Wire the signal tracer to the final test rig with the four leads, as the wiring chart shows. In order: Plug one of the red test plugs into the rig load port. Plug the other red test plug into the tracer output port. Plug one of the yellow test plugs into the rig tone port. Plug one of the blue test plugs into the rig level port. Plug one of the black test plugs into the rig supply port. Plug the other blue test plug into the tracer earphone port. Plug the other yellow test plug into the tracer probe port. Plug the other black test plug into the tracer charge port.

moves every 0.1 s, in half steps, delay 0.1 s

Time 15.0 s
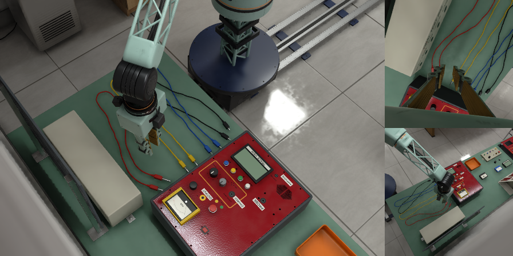C560 R468806409504600501547497588028e502667505

R504562423494486502500
R503562436
R500544461494500502500
R499522481
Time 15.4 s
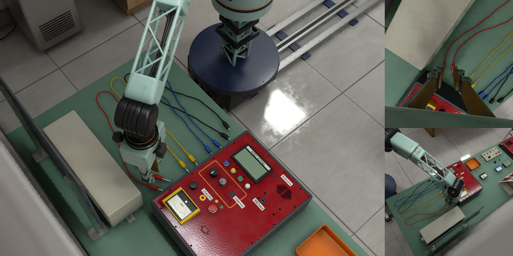C560 R468819392504600501536498593028e502690494

R498506494
R499500498496500501500
hold
R498498501
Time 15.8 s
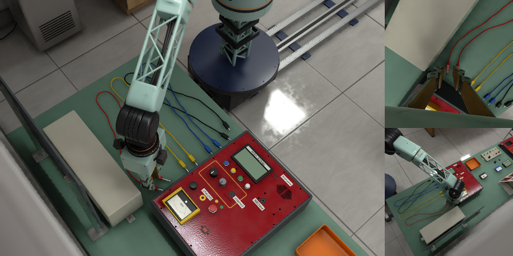C560 R468823390503600499536499593028e502693493

hold
hold
R500504500500500500492
R499510498500498500500
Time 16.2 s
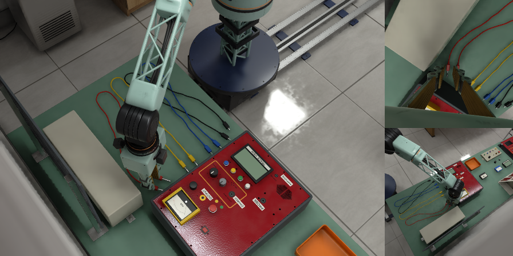C560 R468822390503600499536500593028e502692493

R496524498500496500500
R494538499500496500500
R494540499500496500500
R494532499
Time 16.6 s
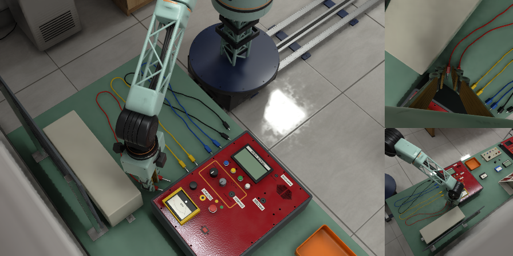C560 R467828390503600499533500594020e501696492

R497520499
R497508499
R500500500
R500500500500500500480
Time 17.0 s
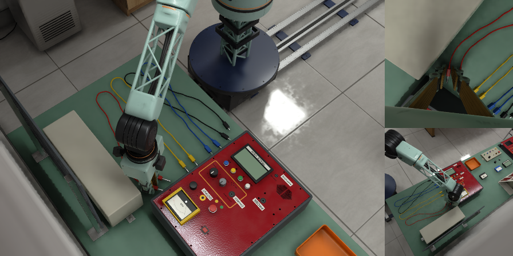C560 R467832389503600499533500595020e500699491

R500500500
hold
hold
hold
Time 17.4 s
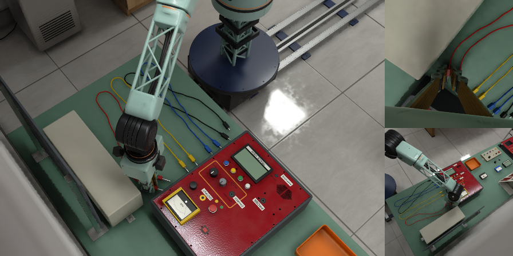C560 R467832389503600499533500595012e500699491

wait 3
R500496500
R497492502
R491478508500506500500
R487466516499516498500
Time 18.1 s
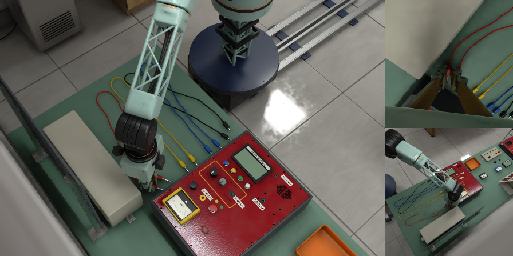C560 R467831390503600499533500595012e500698492

R485460524499526498500
R482464531500532500500
R485468534503534501500
R486470533503536501500
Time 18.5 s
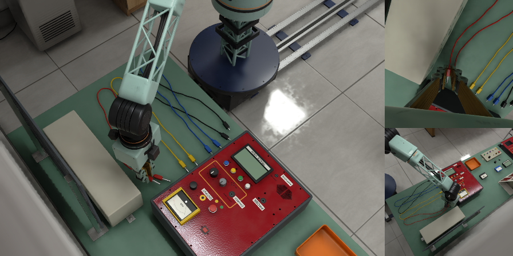C560 R463823395503600497552501586012e498688496

R487476531503536501500
R486478529502536499500
R488480529502536499500
R490480528502536499500
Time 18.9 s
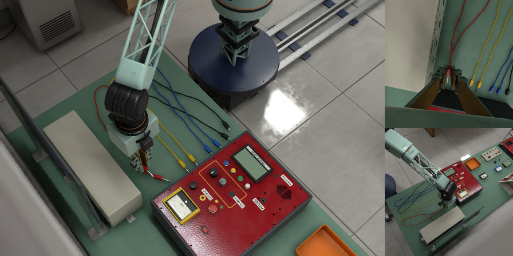C560 R460818402502600496573501568012e497679501

R491480526503536501500
R491482526503536501500
R491482526502538499500
R491484526502538499500
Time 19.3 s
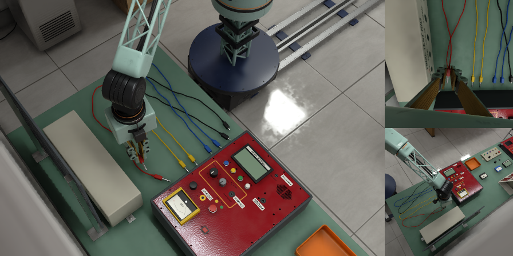C560 R458814408501600496589501545012e497671505

R491484523502536499500
R491484523502536499500
R490486521503536501500
R491486523503536501500
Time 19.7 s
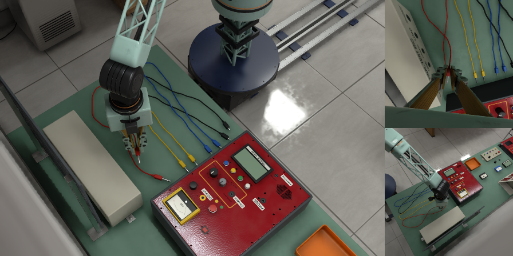C560 R456810413501600496598500518012e496666509

R491486523500536500500
R491486523500536500500
R490486521502536499500
R490486521503536501500
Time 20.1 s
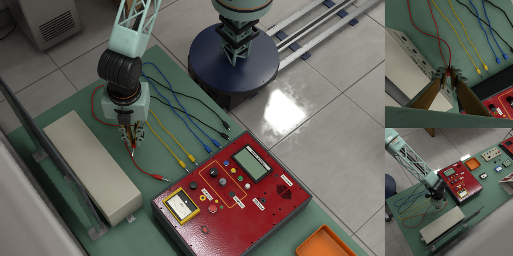C560 R454807418500600496599500490012e496661512

R488488522503536501500
R487488523502536499500
R484488523502536499500
R484488523502536499500
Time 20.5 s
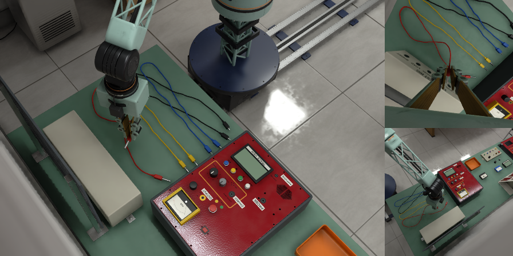C560 R451805423499600497593500462012e495657515

R484492523500536500500
R481494525501536502500
R477494527503536501500
R472498531502536499500
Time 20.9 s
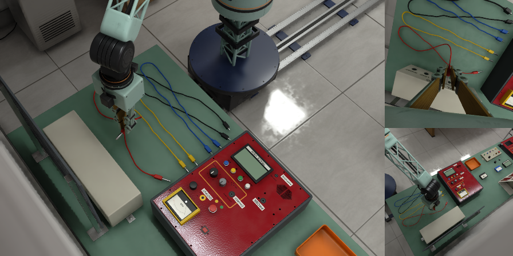C560 R447803428498600497579500438012e493654519

R461508536500530500500
R455522540500522500500
R450546536502514499500
R448568530
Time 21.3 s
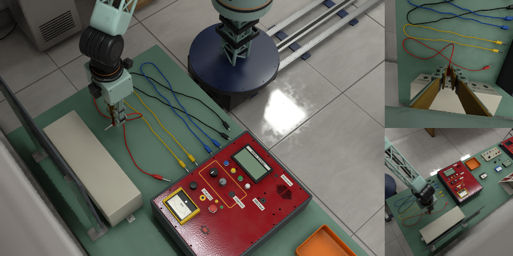C560 R439806436498600498564499423012e489653522

R457580515501500502500
R469576504
R484550498
R494524499498500504500
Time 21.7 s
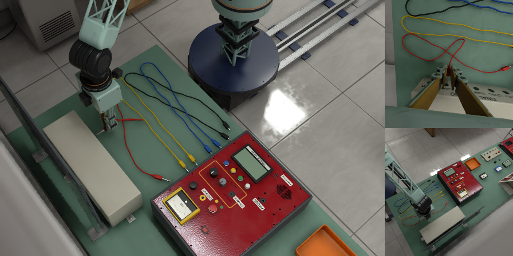C560 R430822439499600499564500423012e480663519

R502506499
hold
hold
hold
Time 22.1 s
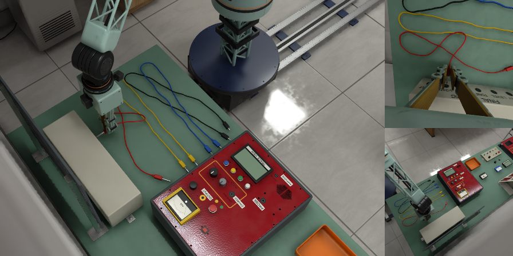C560 R430824439497600498563500423012e480664518

hold
R496500498
R491500497
R489500495
R490500492
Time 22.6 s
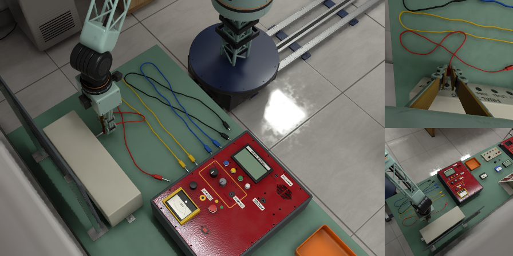C560 R429824438497600498564500423012e479665518

R492500491
R493500493
R491500494
R490498492
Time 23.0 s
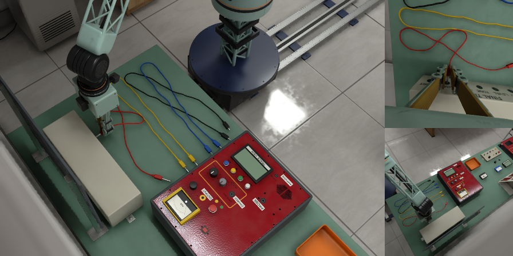C560 R427824437498600499563500423012e478667517

R489500491
R492500491
R493500493
R492500491
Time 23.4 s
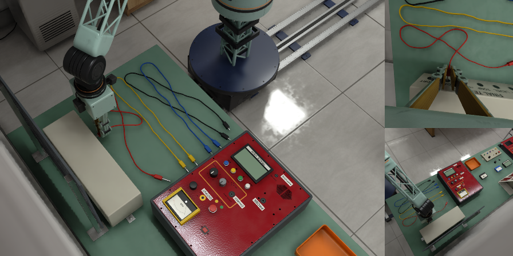C560 R425824436498600499563501423012e477669517

R489500491
R489500491
R489500491
R487500487497500502500
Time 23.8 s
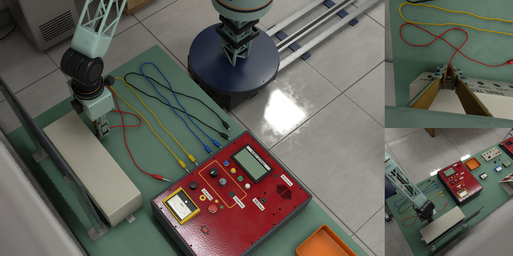C560 R424824435498600499563501423012e477670516

R483500485
R482500483
R484500487
R488500489
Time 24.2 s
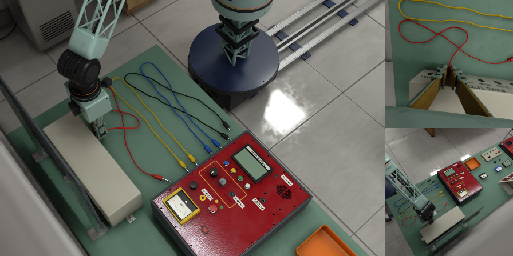C560 R422824433498600499563500423012e476672516

R489500491
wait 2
R495500496
R501500502
R501500502
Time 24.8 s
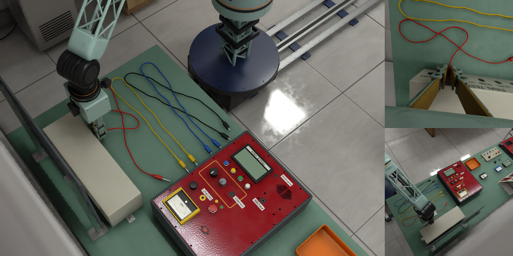C560 R422824433498600499563500423012e475672516

hold
hold
hold
R501500502500500500516
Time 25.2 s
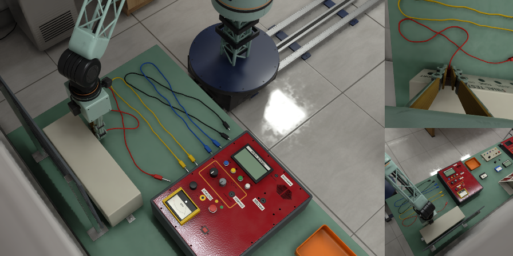C560 R422824433497600498563500423012e476671516

hold
hold
hold
hold
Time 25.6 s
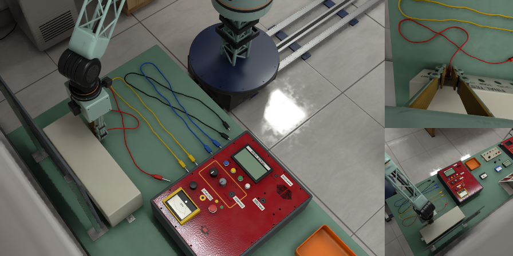C560 R422824433497600498563500423027e476671516

hold
hold
R500494500
R503486501
R517468496500504500500
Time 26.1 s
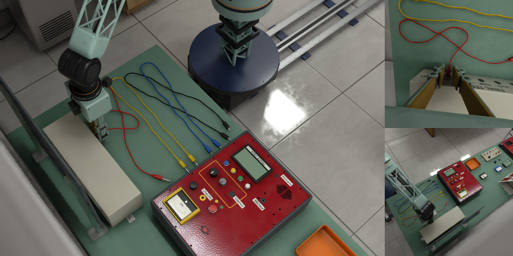C560 R422824433497600498563500423028e476671516

R531456489501512497500
R546458479504524495500
R552472470506536494500
R552486466506542491500
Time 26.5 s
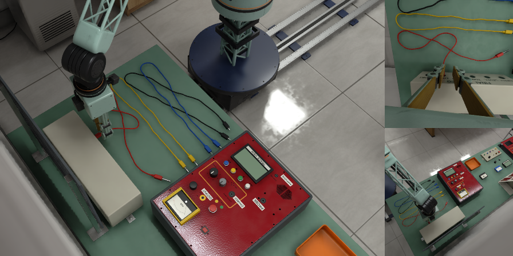C560 R430815430499600499553500415028e480667517

R547490469506544487500
R542496472505544482500
R538498474504544481500
R532498476503542479500
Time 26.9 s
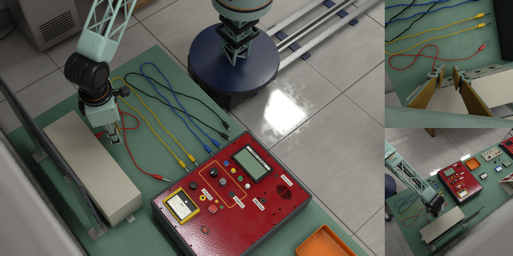C560 R438813424507600502526500403028e483671512

R530500477501540476500
R530502480498540472500
R530502480496540469500
R527502479495538467500
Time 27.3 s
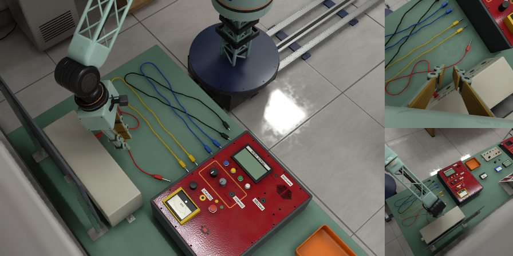C560 R445812419522597499494500400028e479676511

R524504482492536467500
R525504483488534465500
R528504484486534464500
R527506482482534466500
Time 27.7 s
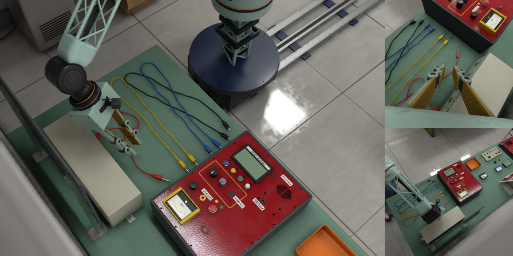C560 R452813415541590487468501405028e473680513

R527506482479532466500
R527506482479532466500
R527510482478532467500
R532514479474532469500
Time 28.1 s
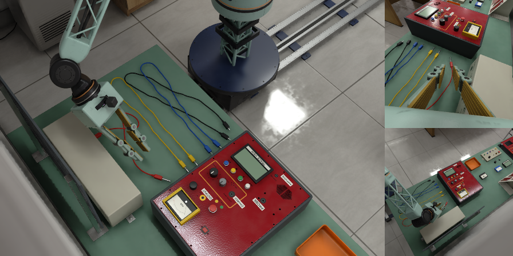C560 R458814411555576465446500416028e467680517

R532520479476530471500
R532532479480524477500
R530540480486516486500
R520534487492508491500
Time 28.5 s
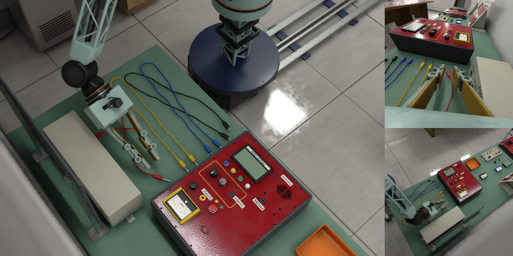C560 R466819405558556441429500430028e463683518

R508520494
hold
R500502500
hold
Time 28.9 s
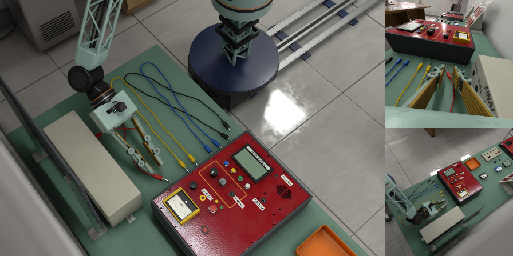C560 R468823404559553438427501431028e463687516

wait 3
R502504499500500500516
R502510499
R505524497
R507536493498502501500
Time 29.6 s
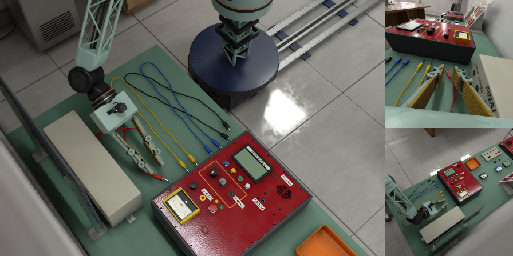C560 R468824404559553439427501431037e463688516

R508538490
R506532494
R503520498
R502508499
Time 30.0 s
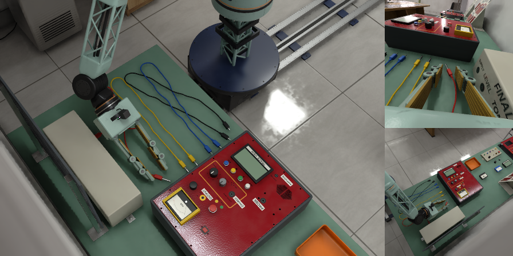C560 R470831402558553438427500432044e463694513

hold
R500502500501500502460
R500500500500500500460
R500500500500500500460
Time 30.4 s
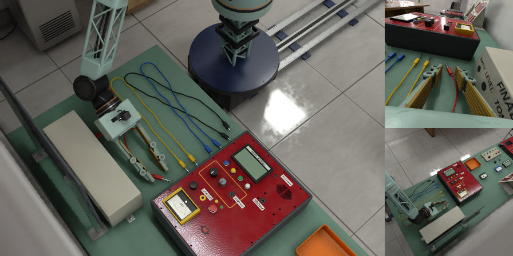C560 R470832402558553438427500432044e463694513

R500500500500500500462
hold
R500502500
hold
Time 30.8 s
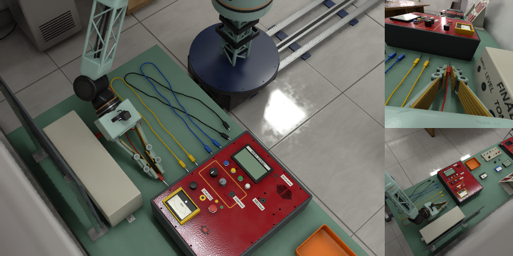C560 R470832402558553438427500432012e463694513

hold
R500498500
R498492501
R495472503501498502500
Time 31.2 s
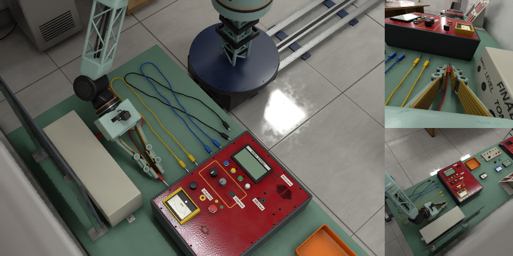C560 R470832402558553438427500432012e463694513

R492450506505496504500
R493434504511488509500
R496428498514482514500
R500432493518476519500
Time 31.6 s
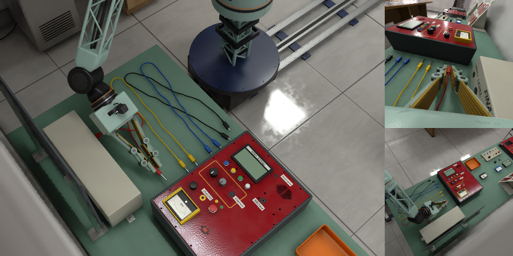C560 R468821403558558443431499428012e464686515

R503438491519474521500
R508446487517474522500
R509448484516476523500
R511452483514476524500
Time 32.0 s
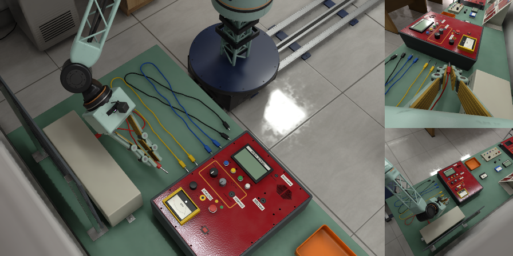C560 R469808401557573462445500416012e472678514

R513456484514476524500
R516460484512474525500
R518460483513474527500
R521462481512476528500
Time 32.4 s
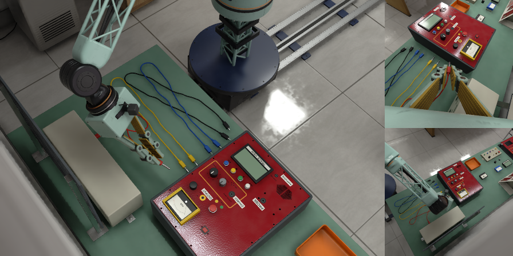C560 R472798398548585479462499408012e481676510

R523464480509476528500
R523466480507474529500
R525468481507474529500
R528472481507476529500
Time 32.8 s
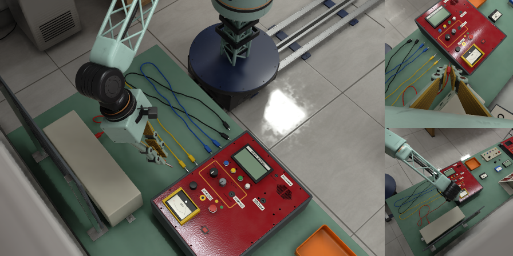C560 R476790394533594492479499402012e492676505

R530472480504476528500
R533474481503476529500
R533476481501474531500
R534478479500474532500
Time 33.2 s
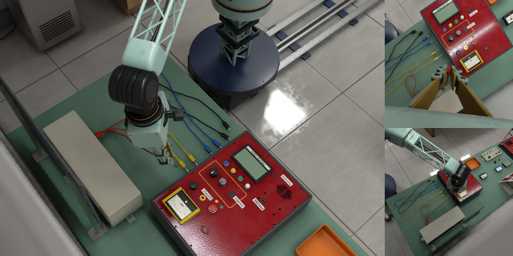C560 R482784390514599499497500400012e505675500

R536480478500476532500
R537484480497476531500
R538486477496476529500
R539488479493476529500
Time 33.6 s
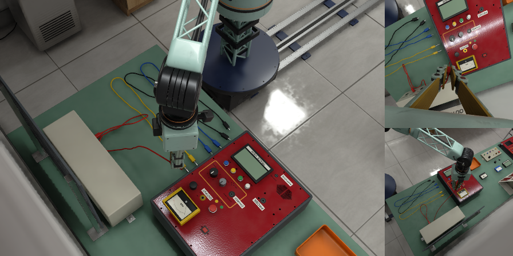C560 R489780386493600499516500401012e519670499

R540492478493474529500
R543498478491474530500
R545500477490476528500
R545508477487476528500
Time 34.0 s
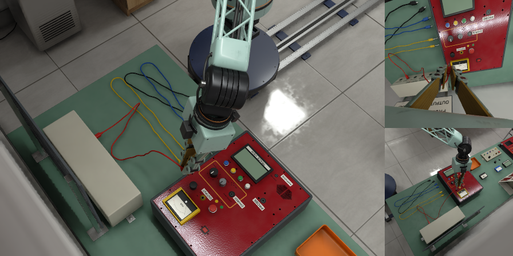C560 R497779382477597492532500405012e533663500

R544516476487474528500
R545530477486476526500
R543544478486478522500
R535556481488484515500
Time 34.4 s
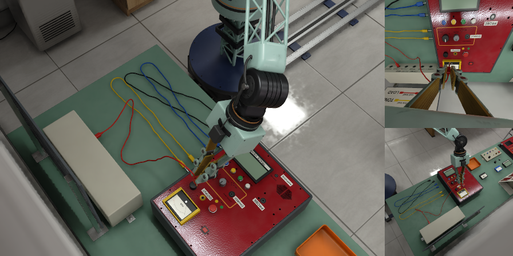C560 R506782377461590479548500412012e545658502

R526560485494490509500
R513548491498494504500
R507526496
R503506501
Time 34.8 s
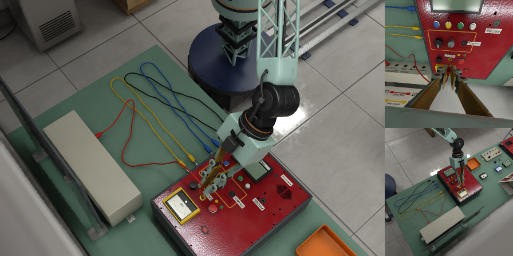C560 R511795373455585471555501417012e550662499

hold
hold
hold
hold
hold
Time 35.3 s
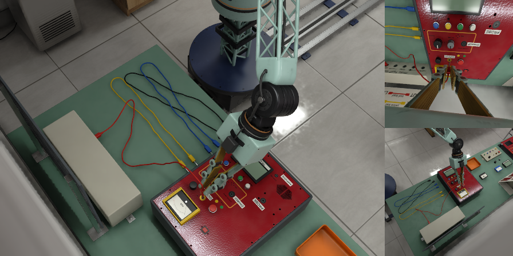C560 R511795373456585471556500417012e550662499

hold
R501502502
R502506503
R502510503
R501512502
R500512500
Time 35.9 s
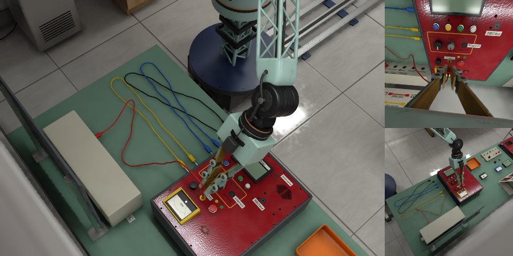C560 R512796374456585470556500417012e550663499

R500510500
R500510500
R500510500
R500512500
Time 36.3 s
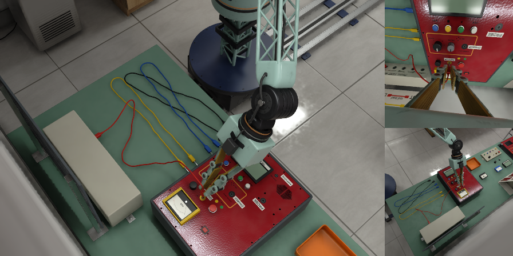C560 R512799374456585471556500417012e550664498

R500510500
R500510500
R500512500
R502516499
